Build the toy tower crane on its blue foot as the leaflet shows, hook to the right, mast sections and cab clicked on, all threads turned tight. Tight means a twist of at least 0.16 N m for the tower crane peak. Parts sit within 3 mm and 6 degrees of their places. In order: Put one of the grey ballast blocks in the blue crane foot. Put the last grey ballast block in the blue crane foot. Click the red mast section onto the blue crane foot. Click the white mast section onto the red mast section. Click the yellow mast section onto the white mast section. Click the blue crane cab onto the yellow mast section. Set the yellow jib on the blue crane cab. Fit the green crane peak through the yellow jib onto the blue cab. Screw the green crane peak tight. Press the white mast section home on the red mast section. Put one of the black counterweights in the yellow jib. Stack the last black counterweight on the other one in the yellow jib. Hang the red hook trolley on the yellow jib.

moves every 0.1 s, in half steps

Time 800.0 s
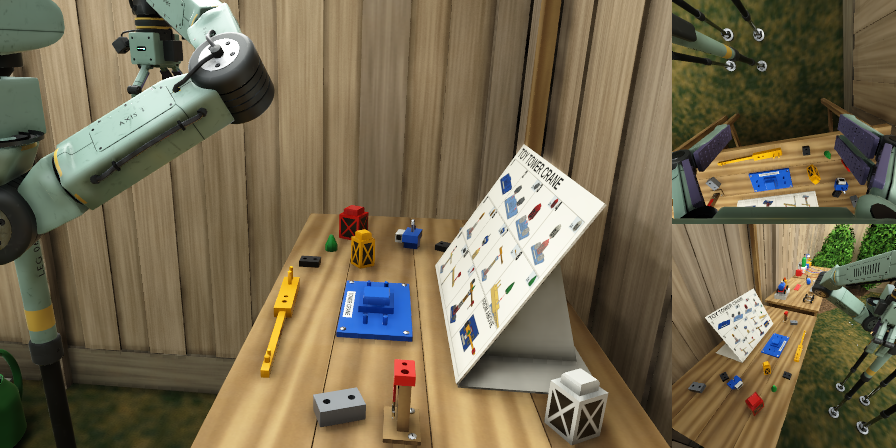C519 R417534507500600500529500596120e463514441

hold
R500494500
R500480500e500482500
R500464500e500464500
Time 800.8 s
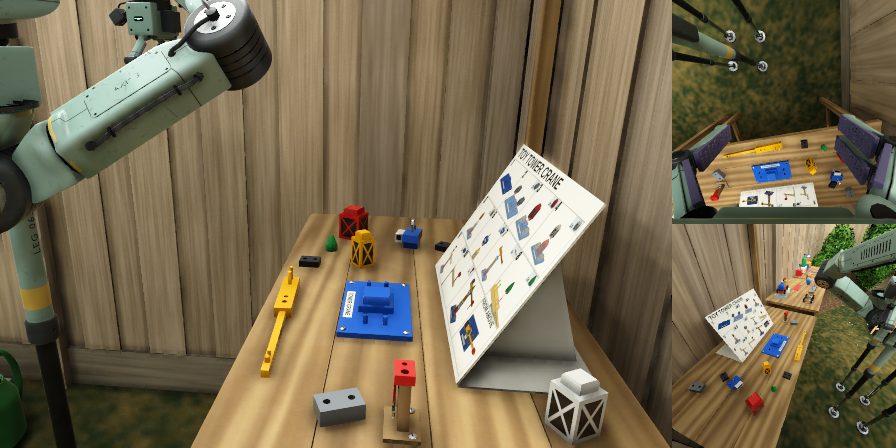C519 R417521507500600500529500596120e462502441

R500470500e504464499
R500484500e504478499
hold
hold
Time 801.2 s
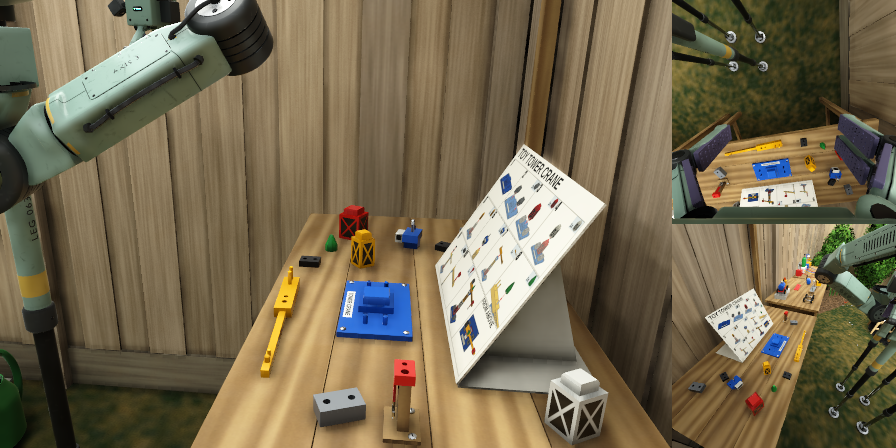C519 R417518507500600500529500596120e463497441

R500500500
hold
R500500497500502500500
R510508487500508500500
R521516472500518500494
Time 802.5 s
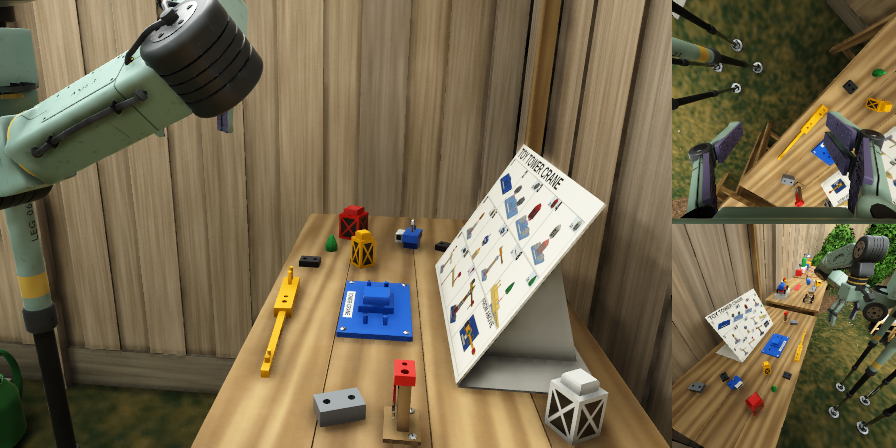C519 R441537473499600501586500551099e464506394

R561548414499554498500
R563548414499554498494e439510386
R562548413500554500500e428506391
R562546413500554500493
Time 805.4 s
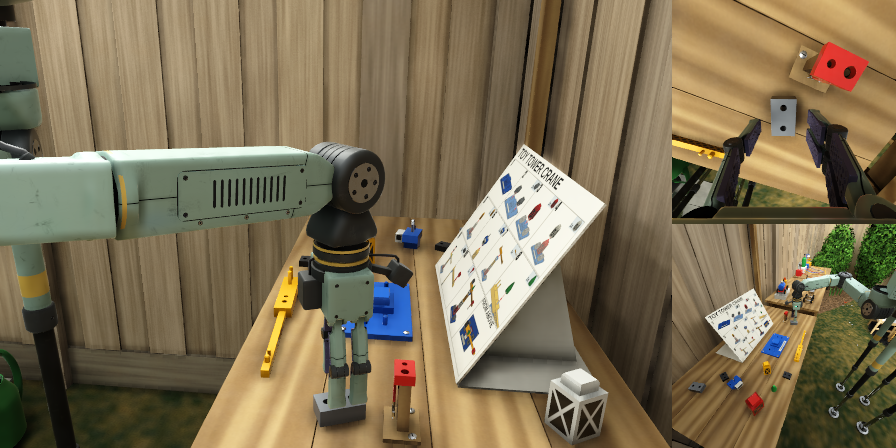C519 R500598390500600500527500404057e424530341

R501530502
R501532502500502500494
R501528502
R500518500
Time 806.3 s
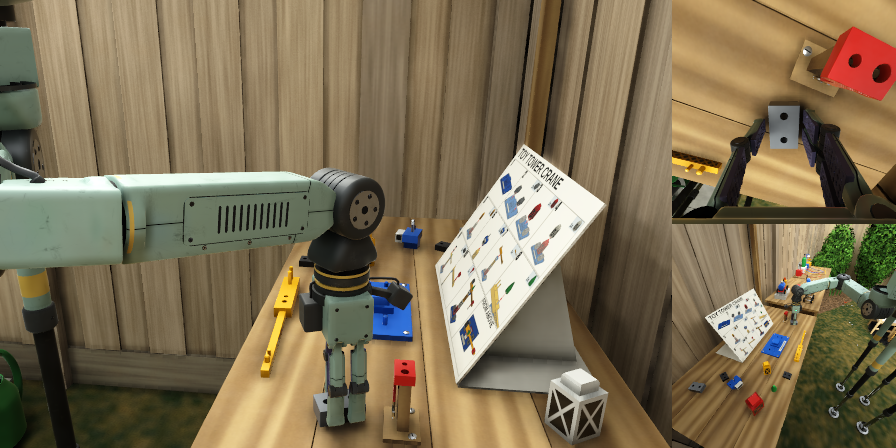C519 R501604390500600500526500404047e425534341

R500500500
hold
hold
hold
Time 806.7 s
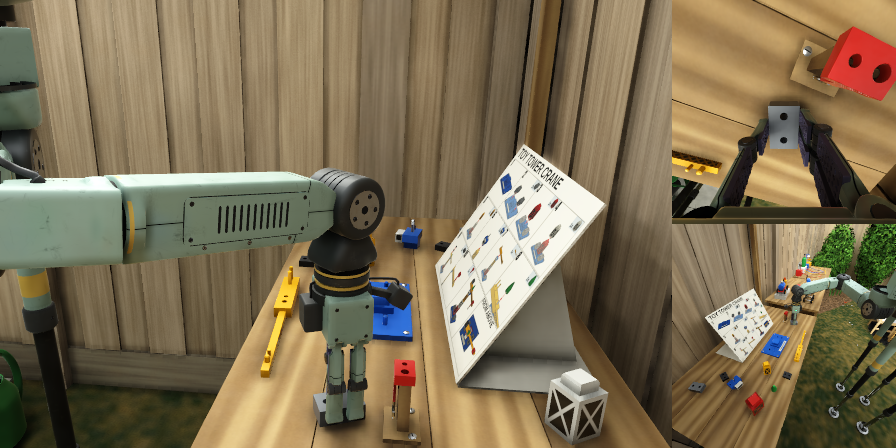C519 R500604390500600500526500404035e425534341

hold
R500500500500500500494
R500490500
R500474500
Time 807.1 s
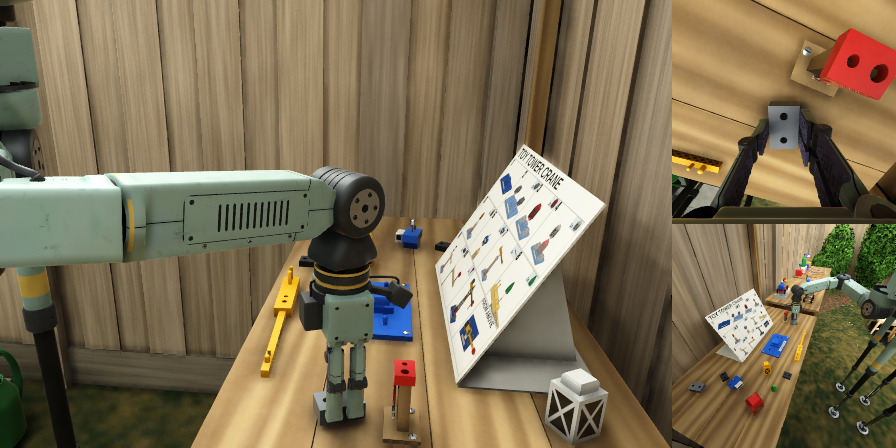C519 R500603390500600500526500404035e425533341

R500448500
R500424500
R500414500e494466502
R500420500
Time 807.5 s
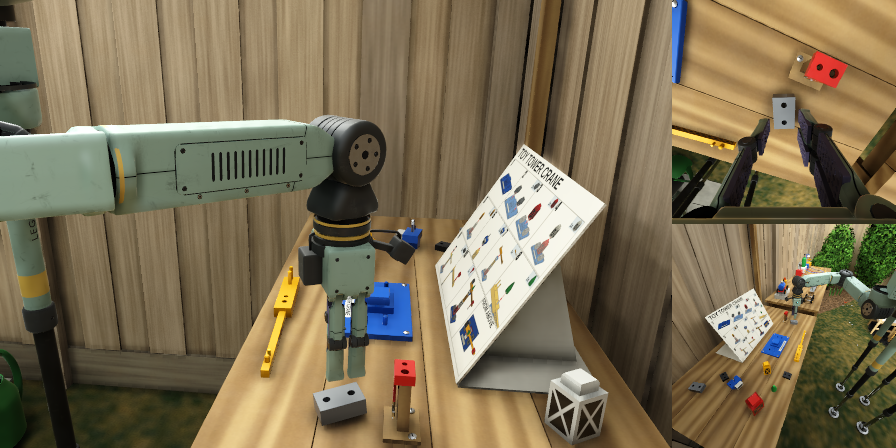C519 R500588390500600500526500404034e424527342

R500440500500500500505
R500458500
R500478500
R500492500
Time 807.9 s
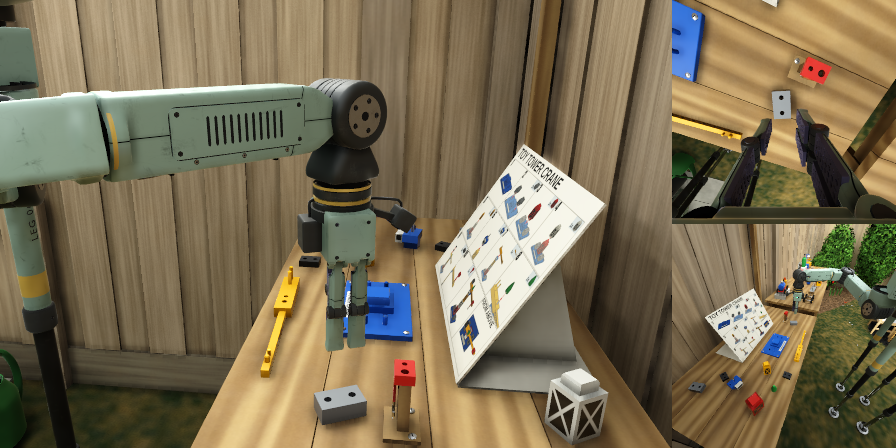C519 R500580390500600500526500404031e424523342

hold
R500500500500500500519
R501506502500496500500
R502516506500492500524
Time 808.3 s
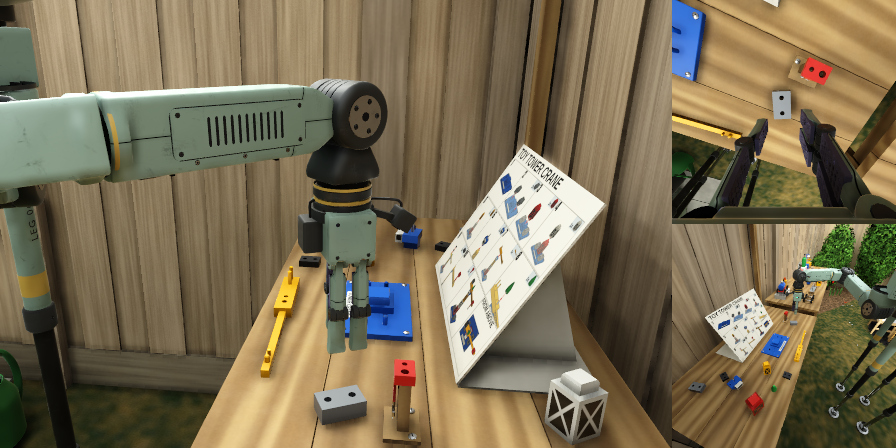C519 R501581391500600500528500404045e424523342

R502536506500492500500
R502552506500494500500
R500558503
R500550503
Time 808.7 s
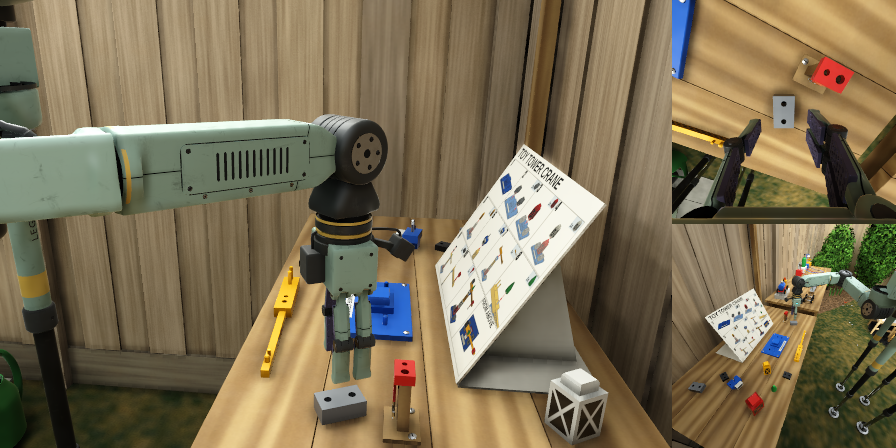C519 R501591391500600500532500405058e425527342

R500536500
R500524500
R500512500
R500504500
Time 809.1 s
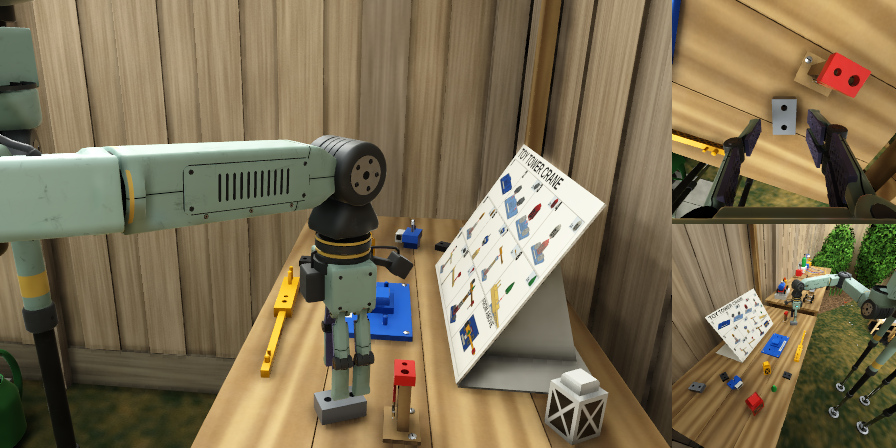C519 R501596392500600500532500405058e425530342

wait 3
R500512500500500500497
R500524500500500500492
R500534500
R499536498500500500497
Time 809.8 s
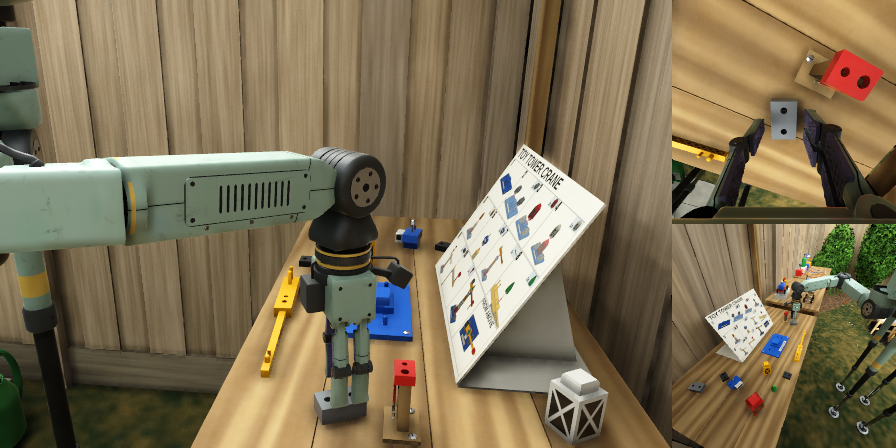C519 R501600391500600500531500405050e426532342

R499530498
R500520500
R500510500
R500504500
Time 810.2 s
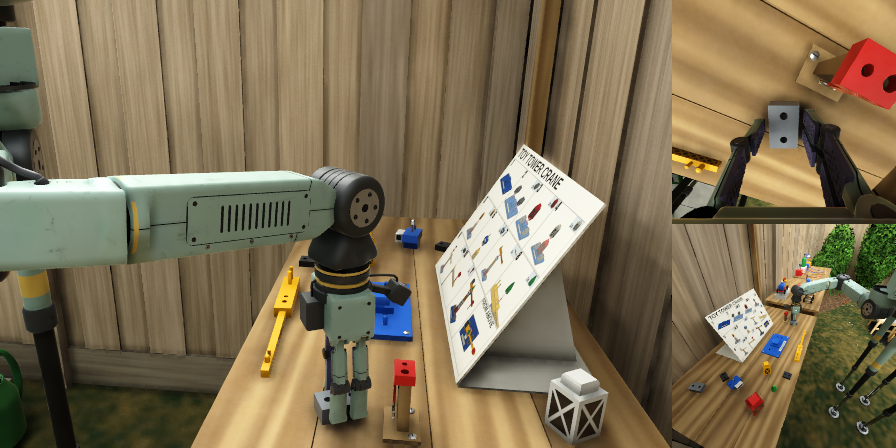C519 R501604391500600500532500405048e426534342

hold
R500500500500500500483
hold
hold
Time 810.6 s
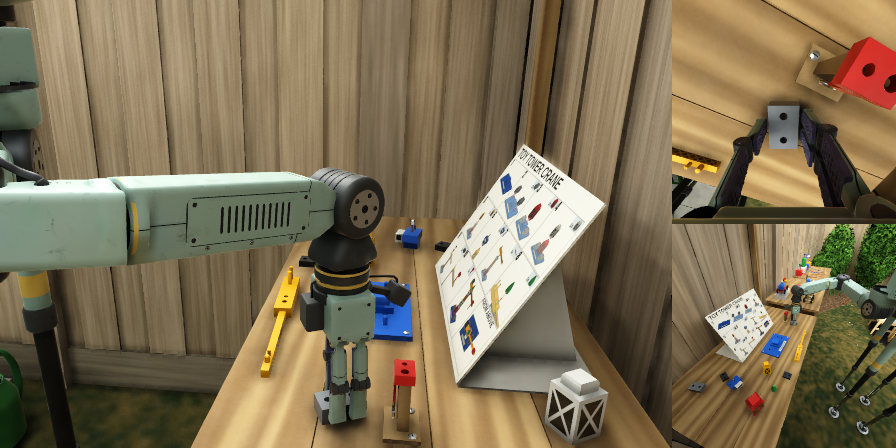C519 R501605391500600500532500405040e426534342

hold
hold
hold
R500500500500500500494
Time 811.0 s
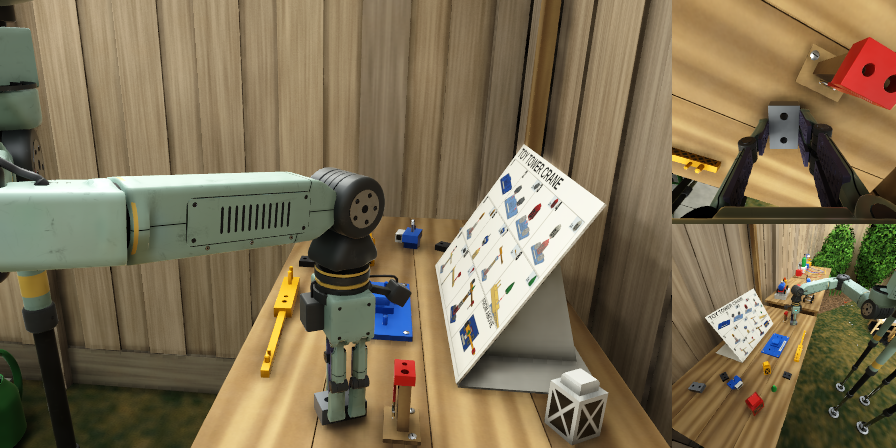C519 R501605391500600500532500405035e426534342

hold
R500490500
R500474500
R500448500
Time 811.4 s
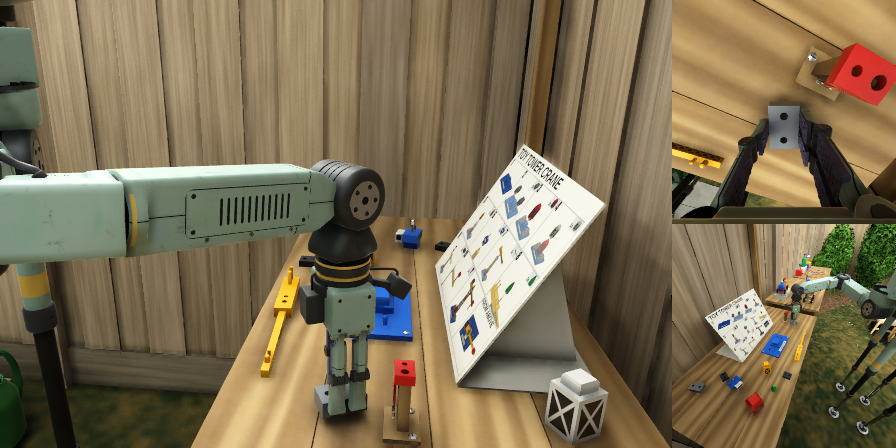C519 R501601391500600500532500405035e426533342

R500424500
R500412500
R500418500
R500436500
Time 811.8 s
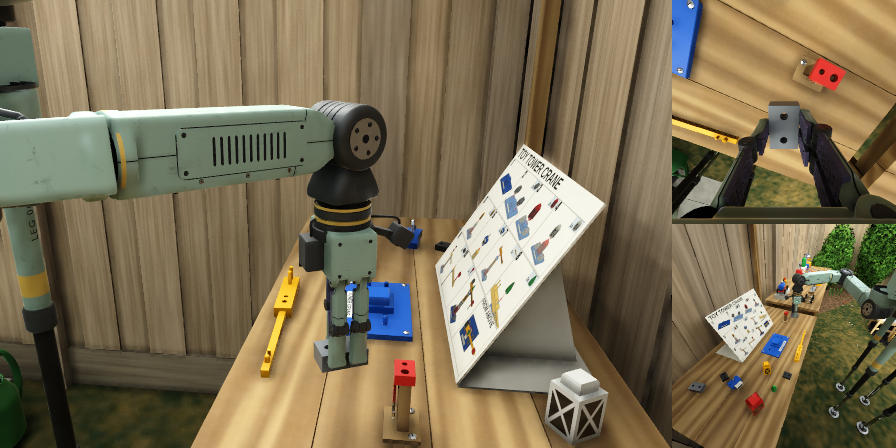C519 R501585391500600500531500405035e425525342

R500458500
R500478500
R500490500
hold
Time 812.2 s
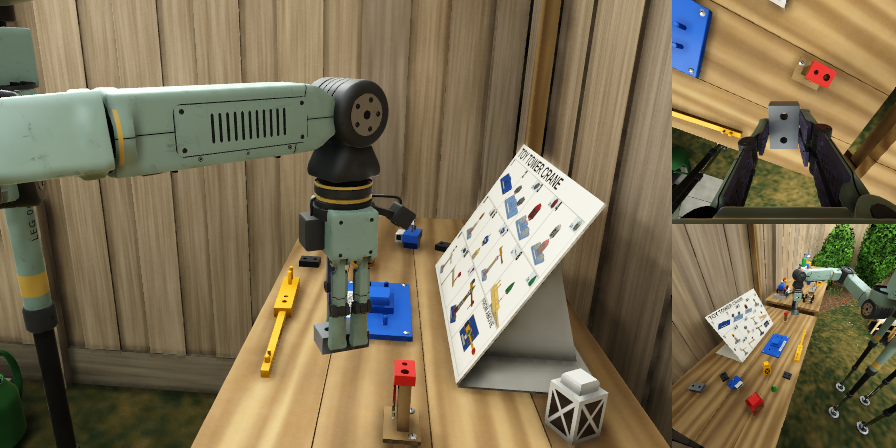C519 R501580391500600500532500405035e424522343

hold
hold
R505502515500504500500
R510504533500508500500
R517506557500512500500
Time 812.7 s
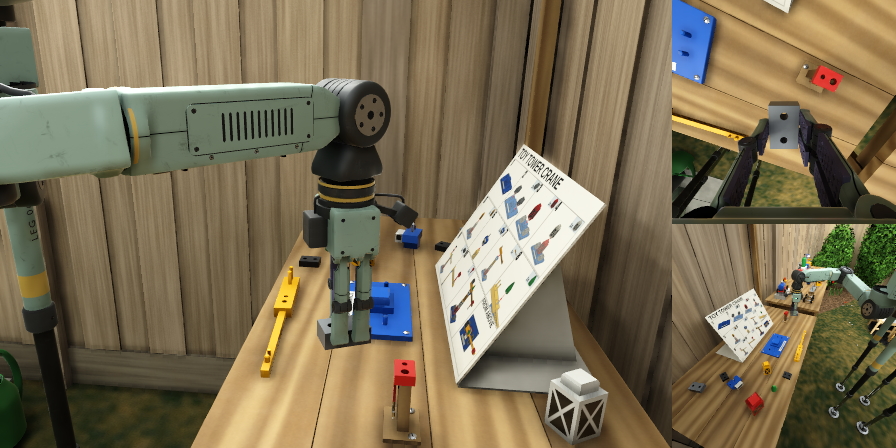C519 R502581396500600500528500404035e427522344

R522506576500518500500e554504530
R525508591500522500500e566504541
R526510599500522500500e567496548
R529510602500522500500e568492555
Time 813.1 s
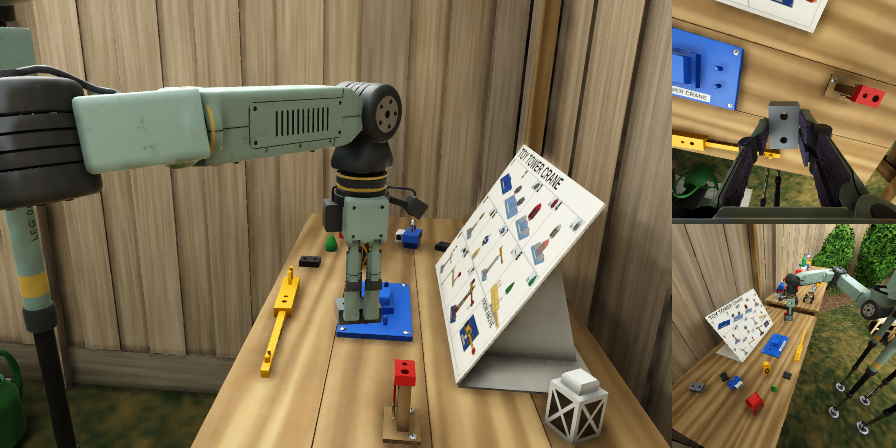C519 R507583415499600500513500401035e439522352

R529508602502524499500e569500559
R529508602502524499500e566502562
R528512597502524499500
R524522590502520499500
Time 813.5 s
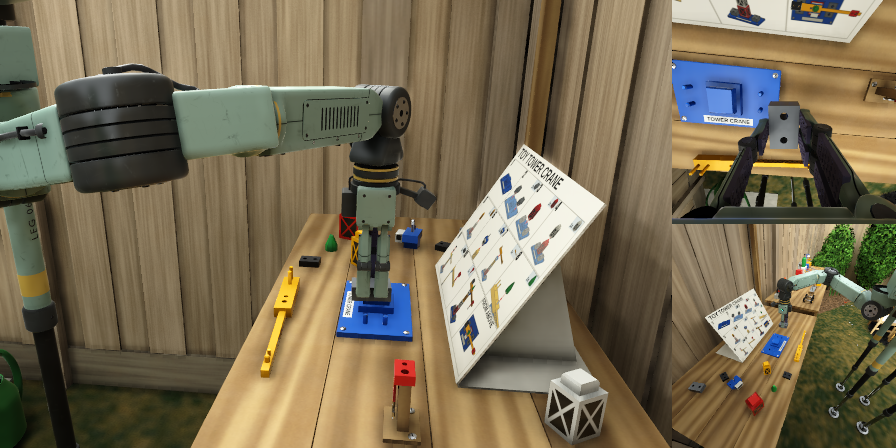C519 R513585435500600500496500400035e453521365

R521532577500518500500
R513542546
R506544519500504497500
R500540503
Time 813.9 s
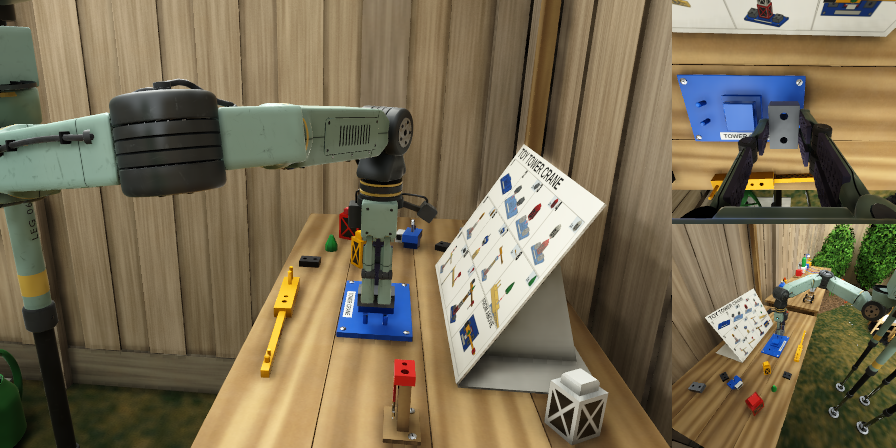C519 R516593444500600500490500401035e460525373

R500528500
hold
hold
R500498500
hold
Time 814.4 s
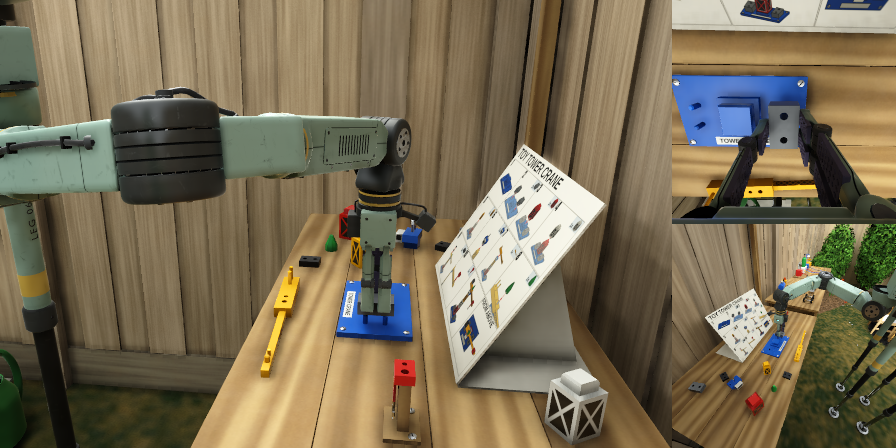C519 R516596444500600500490500401035e460526373

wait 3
R500504500
R500510500501502502500
R500518500
R500522500
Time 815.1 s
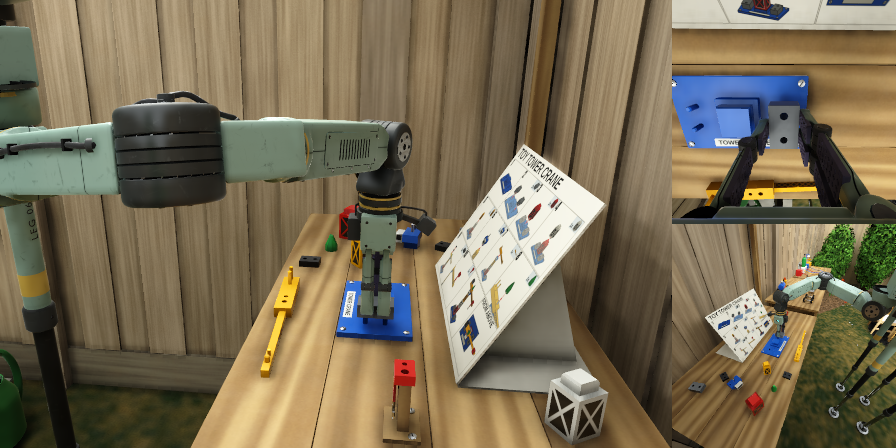C519 R516598444500600501489501401035e460528373

R500524500
R499520498
R499512498
hold
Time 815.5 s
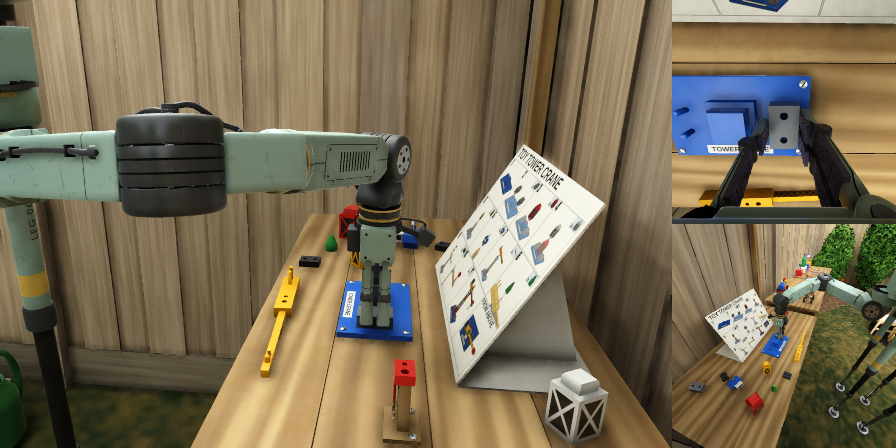C519 R516602444500600501489500401035e461529372

hold
R500500500500500500510
R500500500500500500507
hold
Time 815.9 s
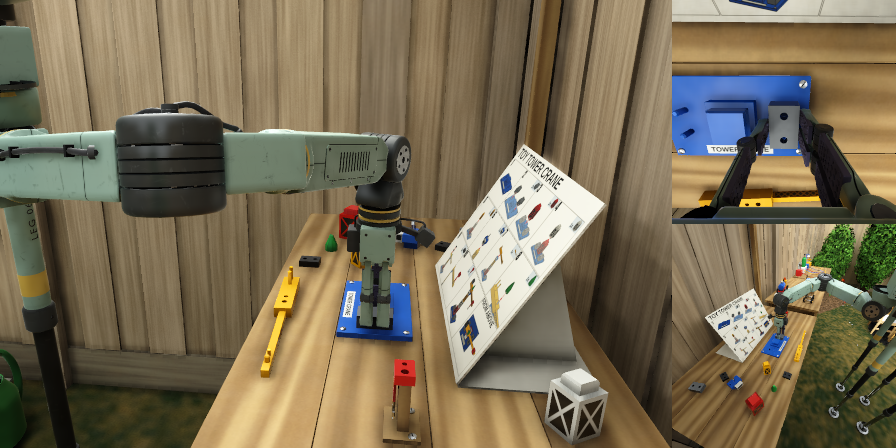C519 R516602444500600500489500401041e461529372

hold
R500498500
R500484500
R500464500
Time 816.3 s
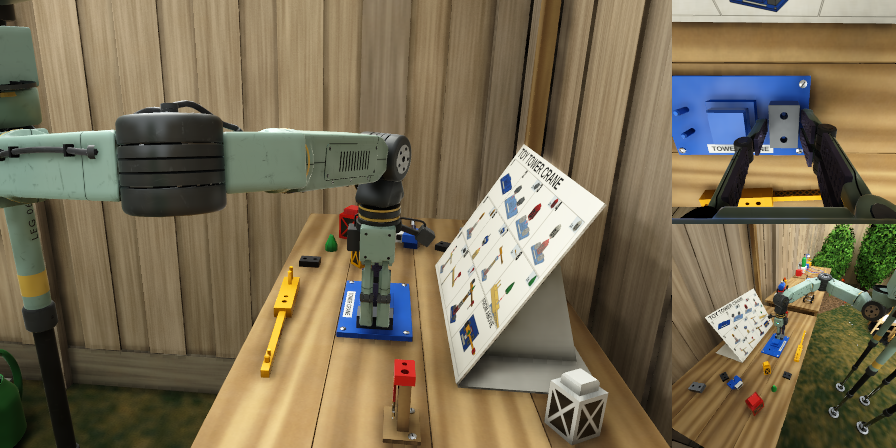C519 R516601444500600501489501401042e461529372

R500440500
R504422505498500501503
R513424528500496500500
R522444557500492500505
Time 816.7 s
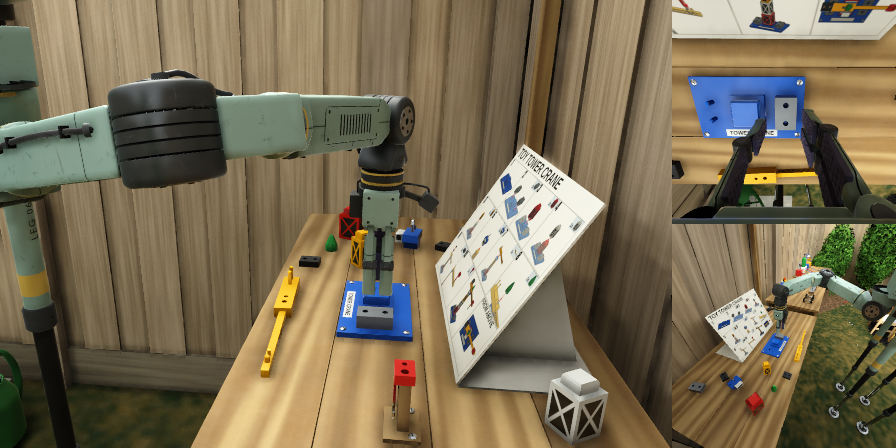C519 R517587446500600500490500401046e461522375

R532472581500490500500
R536490595500488500504
R539500601500488500500
R539502598499488498504
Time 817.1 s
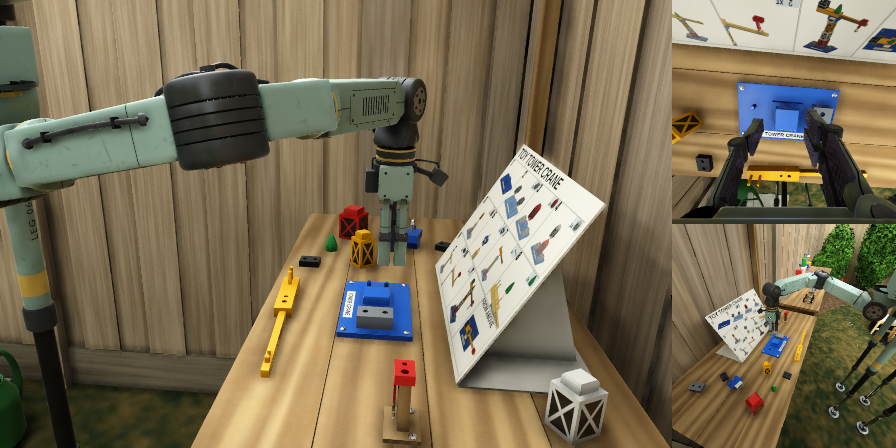C519 R524583464499600500497500400052e469522392

R540502600499488498500
R538502591499488498500
R532502578502490499500
R525502563502492499503
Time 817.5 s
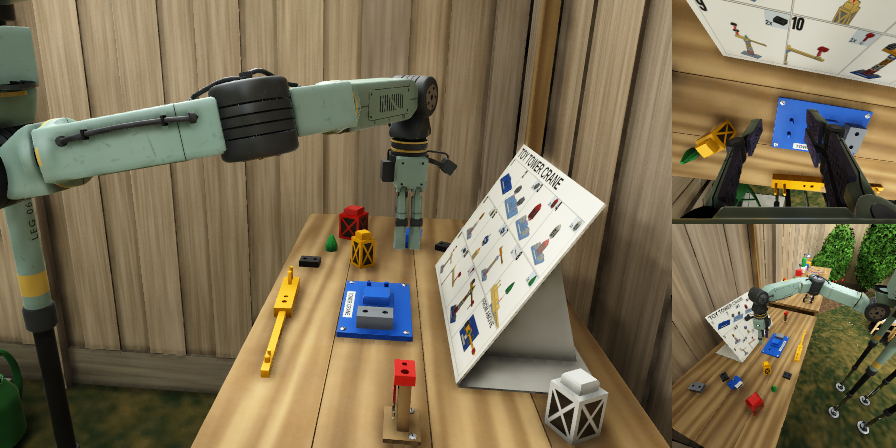C519 R531583482499600500506500400055e475524413

R519502544502494499500
R512502529
R506500513
hold
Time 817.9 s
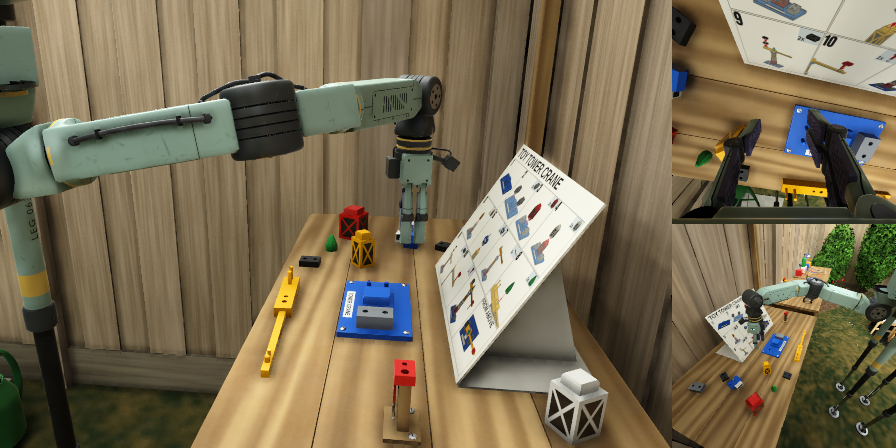C519 R534583489499600500509500400058e475525421

hold
hold
B500501500
B502505500
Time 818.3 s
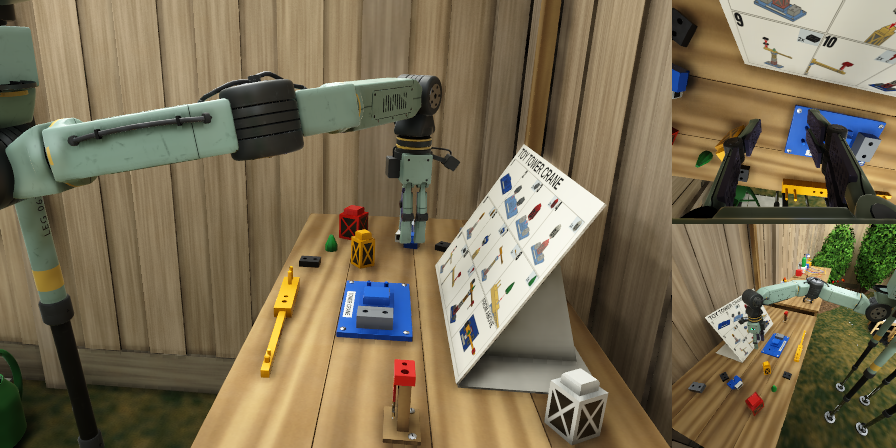C519 R534583489500600500508500400058e475525421

B504510500
B506515500
B507520500
B509525499
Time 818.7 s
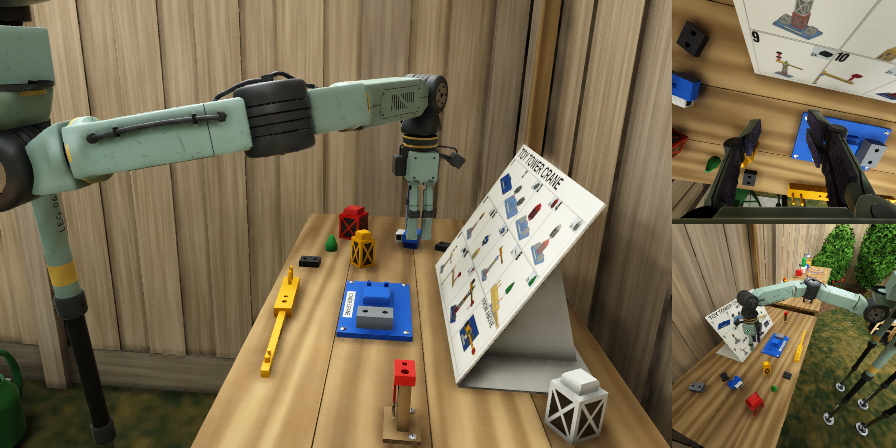C519 R538583495500600500508500400058e479525425

B510530499
B512533499
B513537500
B514540500
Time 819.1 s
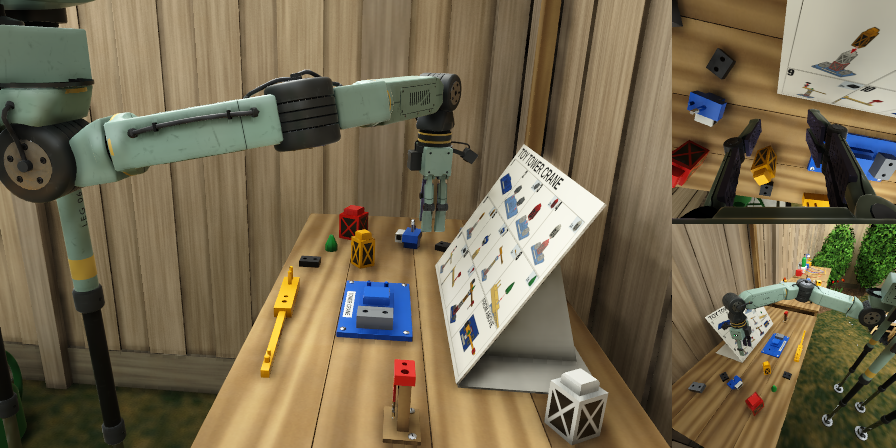C519 R548583507500600500508500400058e487525436

B515541500
R500500500 B516543499
B516544499
B516546499
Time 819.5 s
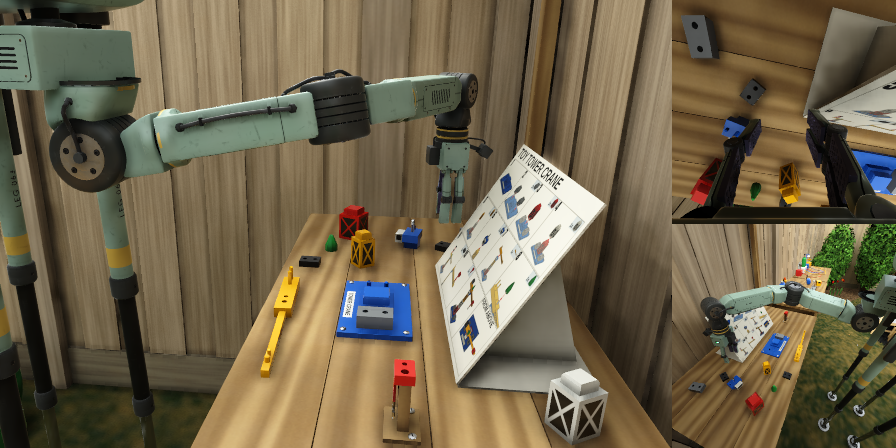C519 R559583521500600500508500400058e499525451

B516546499
B516544499
B516542499
B515541500
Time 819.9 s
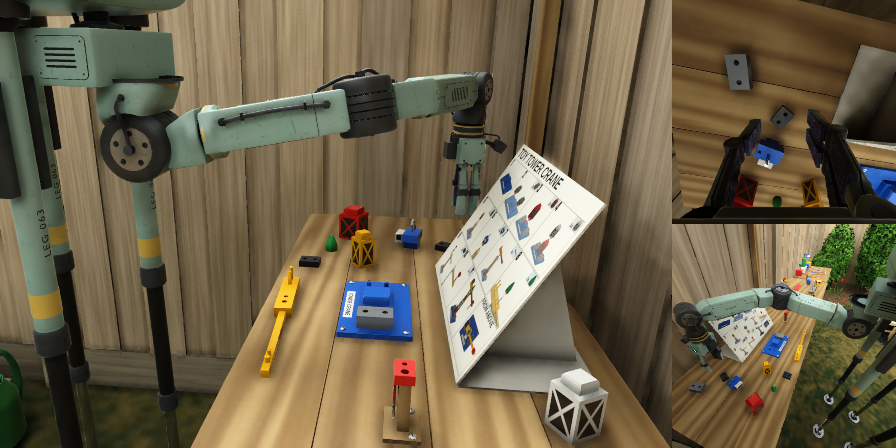C519 R571583536500600500508500400058e510525467

B514538500
B512535500
B511531499
B509527499
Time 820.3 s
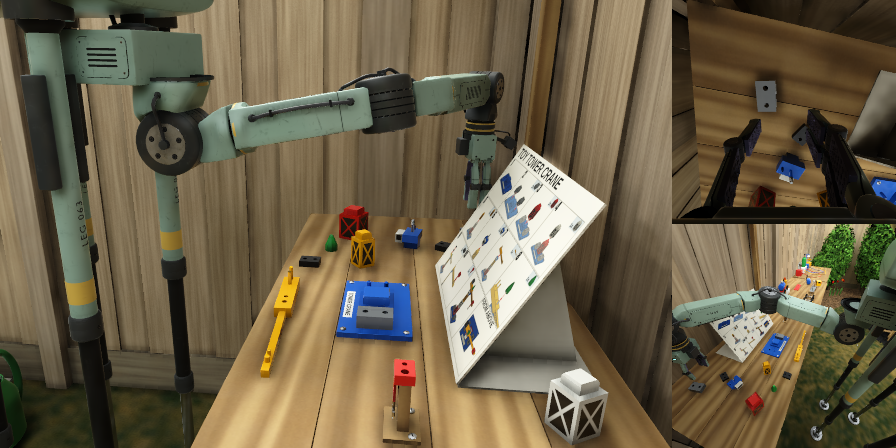C519 R580583548500600500508500400058e520525479

B508522499
B506517500
B505512500
B503508500
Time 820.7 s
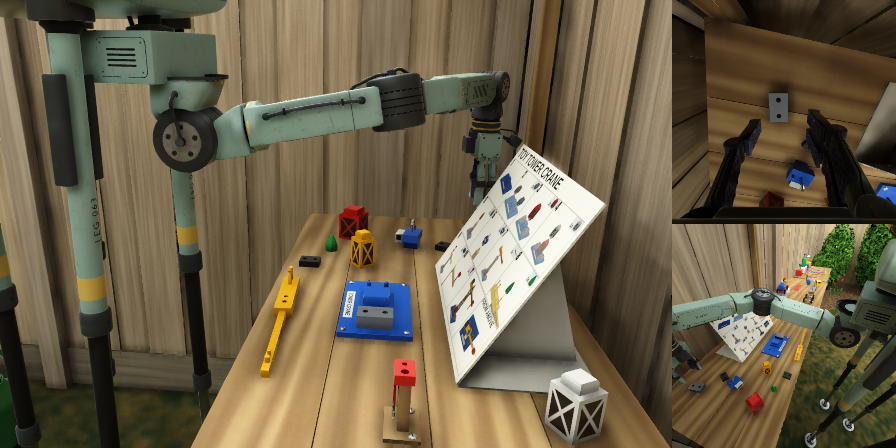C519 R585583554499600500508500400058e525525486

hold
hold
hold
hold
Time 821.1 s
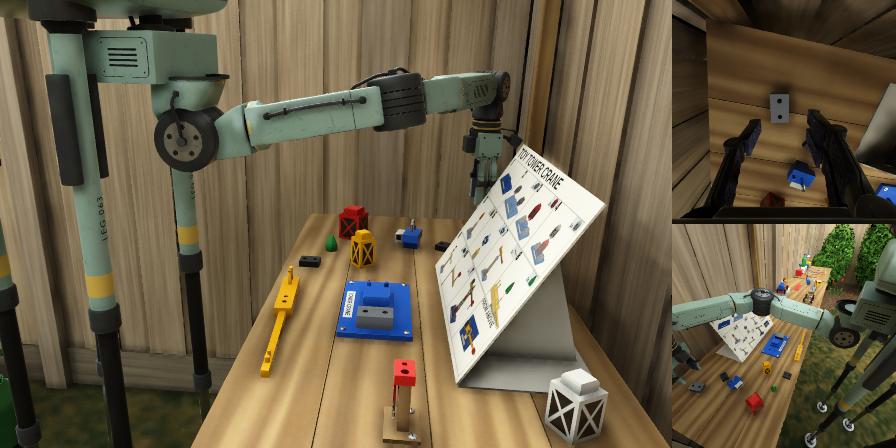C519 R585583554500600500508500400058e525525486

hold
R493514501
R487530503500498500500
R490550503
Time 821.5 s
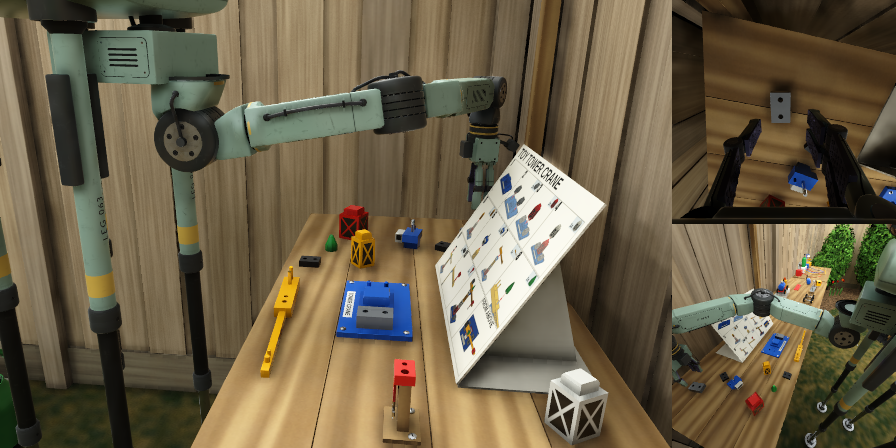C519 R583587555500600500508500400058e526526485

R496558501
R499550498
R500534500
R500516500
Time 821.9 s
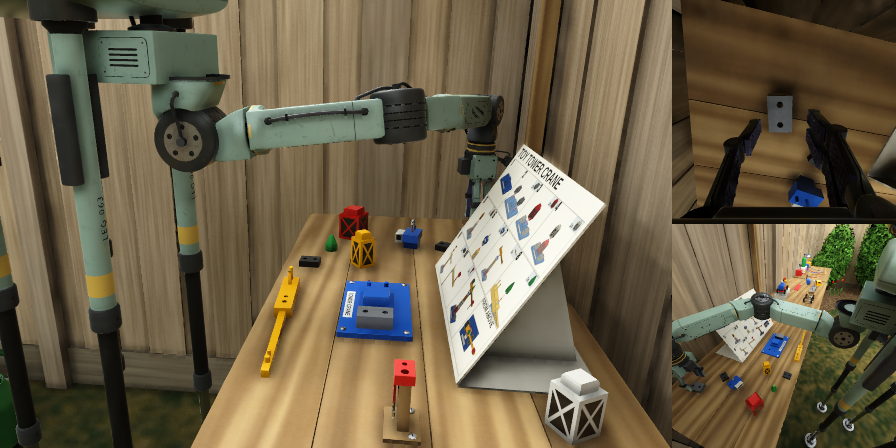C519 R583596555499600500508500400058e526531484

hold
hold
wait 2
R504508505
R505518509500498500493
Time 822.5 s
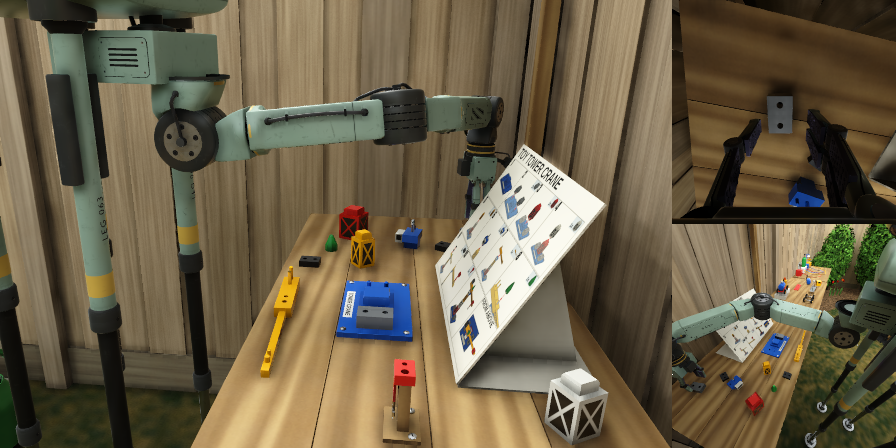C519 R583597555500600500508500400058e526531485

R505530509
R504534505500500500491
R501528502
R500520503
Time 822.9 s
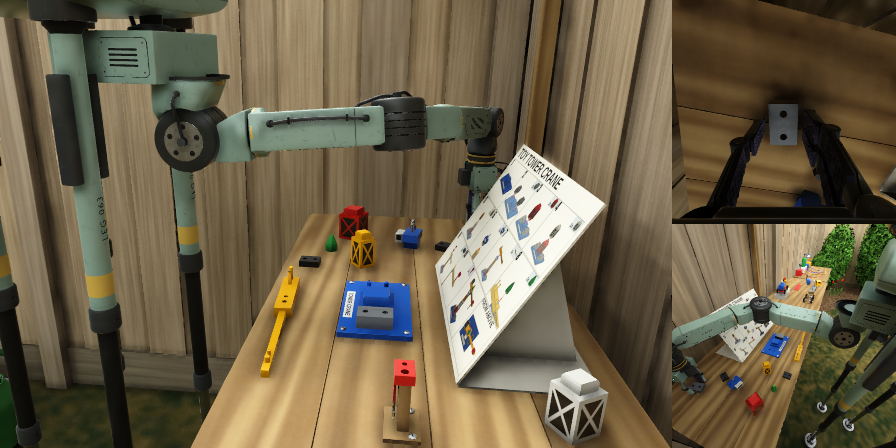C519 R584603556499600500509500400048e527535487

hold
R500502500
hold
R500500500500500500483
R500500500
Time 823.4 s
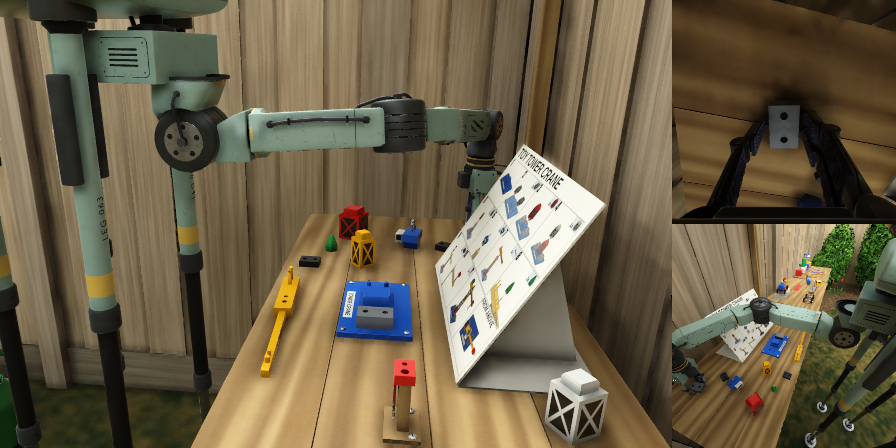C519 R584604556499600500509500400048e527535487

hold
hold
hold
hold
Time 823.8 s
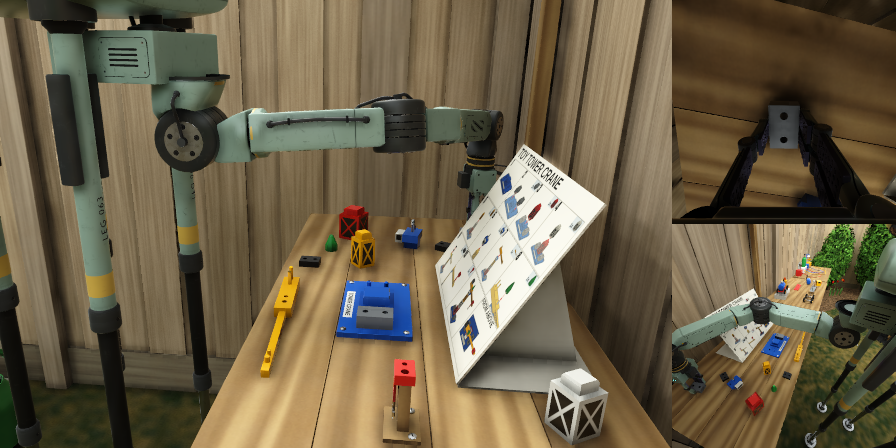C519 R584604556499600500509500400036e527535487

R500500500500500500494
hold
R500490500
R500474500
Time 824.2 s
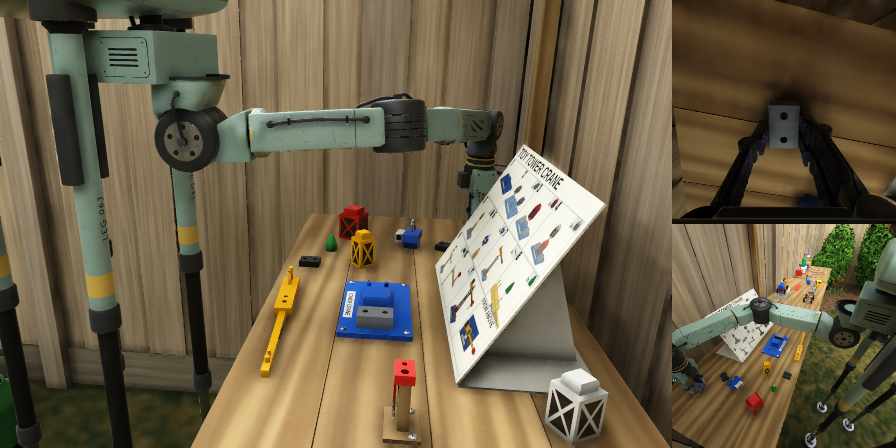C519 R584604556499600500509500400035e527535487

R500448500
R500424500
R500414500
R500418500
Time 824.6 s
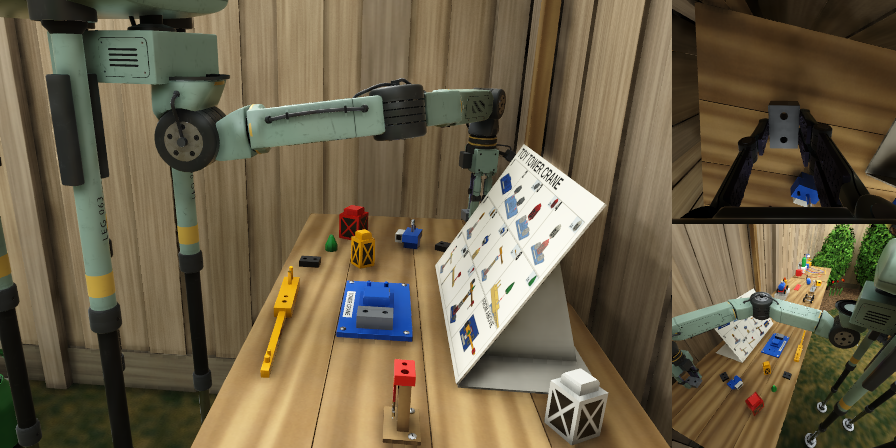C519 R584590556500600500509500400035e526528487

R500436500
R500458500
R501476502
hold
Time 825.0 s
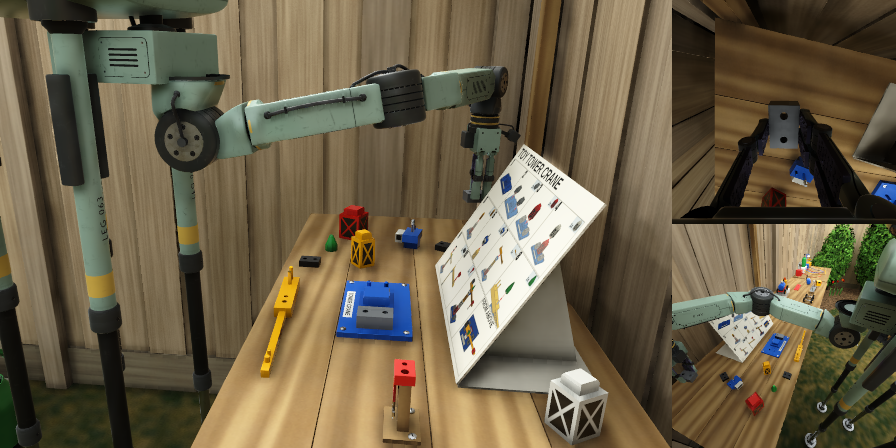C519 R584580556499600500509500400035e525524488

hold
hold
hold
R488500486
R478502471
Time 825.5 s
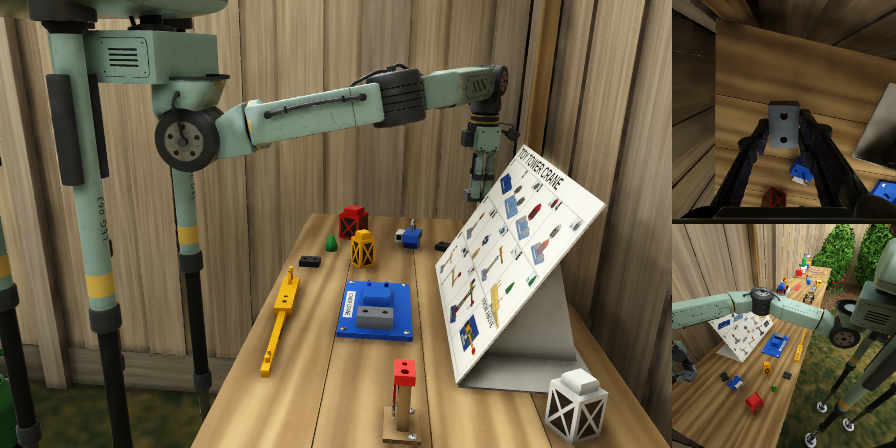C519 R583580555499600500509500400035e525523486

R463502450500504500500
R448504436500506500500
R437504423500506500500
R433504418500506503500
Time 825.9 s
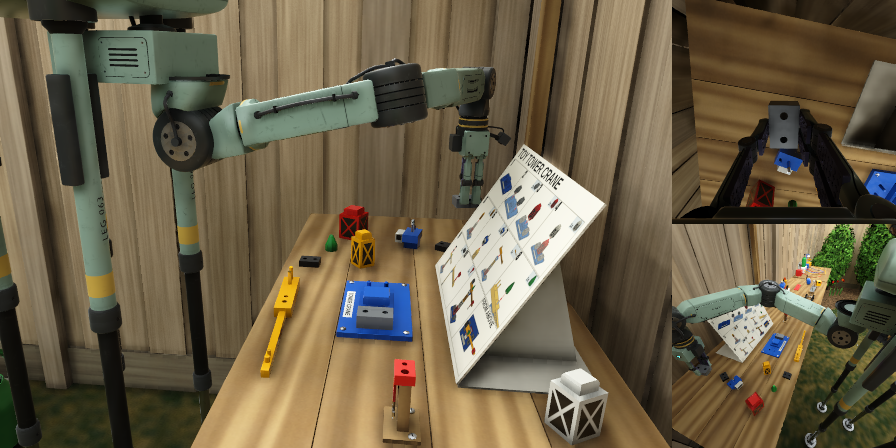C519 R573581543501600500506500400035e522521468

R430504415500506503500
R431504417500506503500
R430504412498506501500
R433504415500506503500
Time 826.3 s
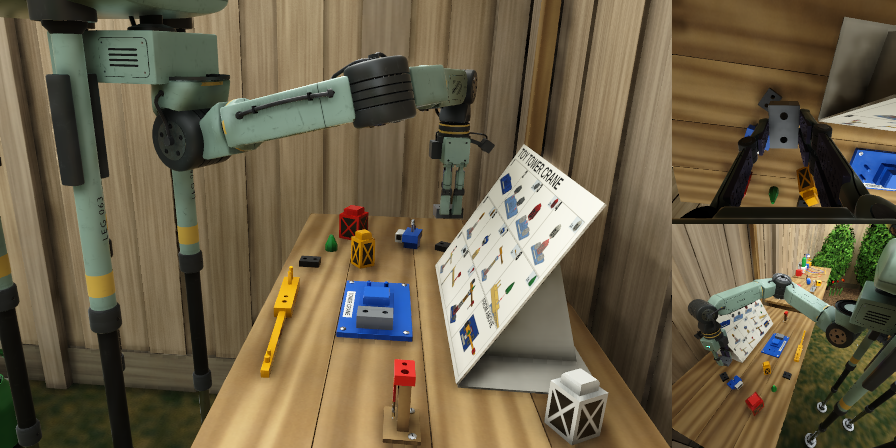C519 R559582526501600500501500400035e513518447

R430506415500506503500
R430504415500506503500
R430504415498506501500e433500418
R433504415498506501500
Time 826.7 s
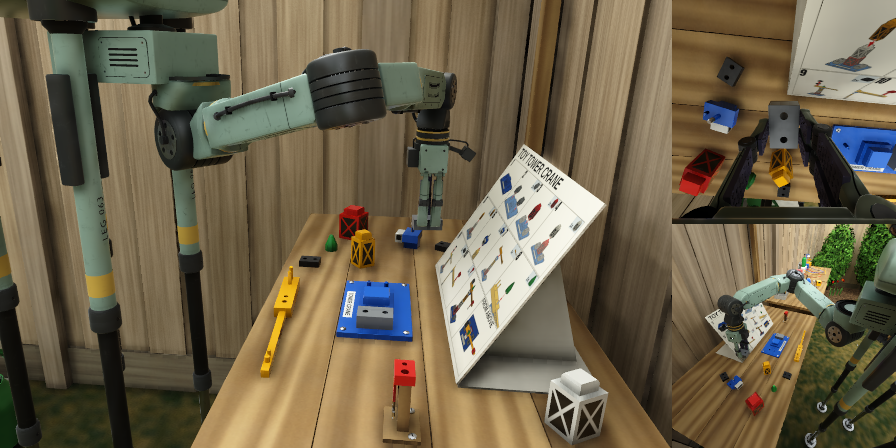C519 R545583508500600500497500400035e500517429

R433506415500506500500
R432504414501506502500
R430504415500506503500
R433506418498506501500
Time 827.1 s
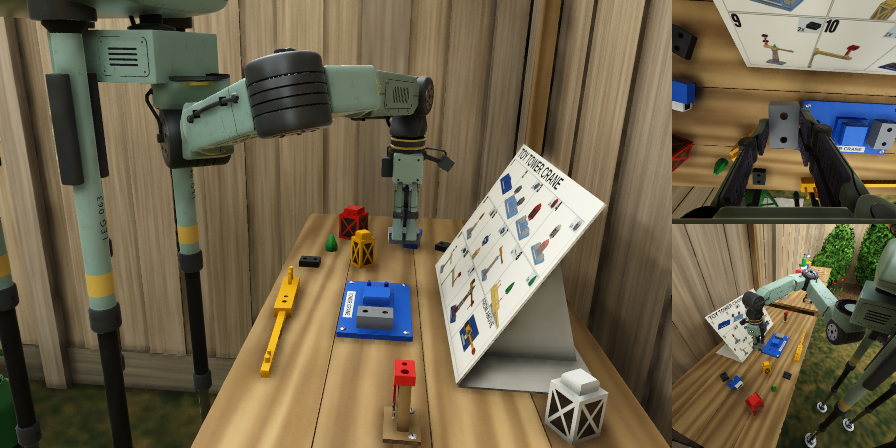C519 R531584491500600501493501400035e482517414

R438518424498506501500
R446528433498506501500
R468540459
R486546480
